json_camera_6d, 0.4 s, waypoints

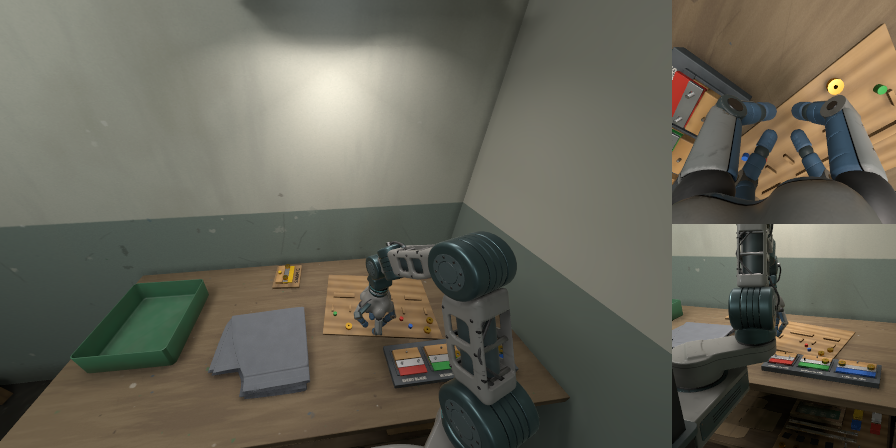R 129 340 771, 0 85 52, -3 -52 85, 33, tips 0 -26 157, 27 0 158, 0 26 158, -26 0 157. Base. Camera 772, 0 -85 -52
{"arm": {"position": [0.129, 0.340, 0.771], "rotation": [-1.000, 0.015, -0.025, -0.029, -0.519, 0.854], "gripper": 0.033, "thumb": [0.000, -0.026, 0.157], "index": [0.027, 0.000, 0.158], "middle": [0.000, 0.026, 0.158], "ring": [-0.026, 0.000, 0.157]}, "base": [0.000, 0.000, 0.000]}

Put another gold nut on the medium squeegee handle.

{"arm": {"position": [0.064, 0.336, 0.796], "rotation": [-0.819, 0.298, -0.490, -0.573, -0.429, 0.698], "gripper": 0.033, "thumb": [0.000, -0.026, 0.157], "index": [0.026, 0.000, 0.157], "middle": [0.000, 0.026, 0.157], "ring": [-0.026, 0.000, 0.157]}, "base": [0.000, 0.000, 0.000]}
